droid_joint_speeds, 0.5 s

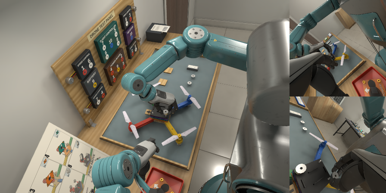R joints 115 6 -101 77 126 -111 -139, 454 -58 117, 0 1 -100, -86 -51 0, 14, tips 15 31 124, 24 59 125, 6 61 125. L joints 130 71 -101 128 123 -63 -32, 395 194 182, 0 0 -100, -8 100 0, 96, tips 15 12 123, 21 -104 125, 4 -106 125. Torso joints 171. Base. Camera 234 378 778, 38 -54 -75, -88 -47 -11

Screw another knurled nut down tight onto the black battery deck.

[-0.05, 0.00, -0.02, 0.00, -0.05, 0.04, 0.00, 1.00, 0.000, 0.000, 0.000, 0.000, 0.000, 0.000, 0.000, 0.000, 0.000, 0.00, 0.00, 0.00, 0.00, 0.00, 0.00, 0.00, 0.00, 0.000, 0.000, 0.000, 0.000, 0.000, 0.000, 0.000, 0.000, 0.000, 0.000, 0.000, 0.000, 0.000]
